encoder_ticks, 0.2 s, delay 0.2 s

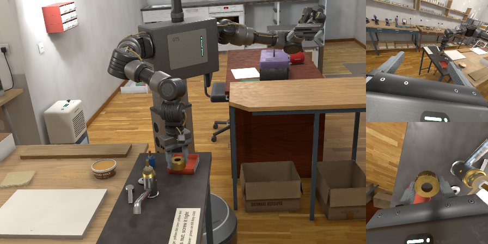R joints 96 32 -117 69 -69 13 -53, 616 -354 103, 0 1 -100, 1 -100 -1, 55. L joints 46 65 -6 104 -61 32 -107, 534 344 449, 44 -88 -17, -90 -44 -4, 110. Torso joints 815. Base. Camera 1802 -944 800, -82 43 -37, 49 87 -8
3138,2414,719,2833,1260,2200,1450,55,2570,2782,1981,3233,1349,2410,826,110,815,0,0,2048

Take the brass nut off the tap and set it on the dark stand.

3042,2380,732,2772,1317,2156,1523,46,2568,2782,1983,3234,1350,2411,827,110,815,0,0,2048
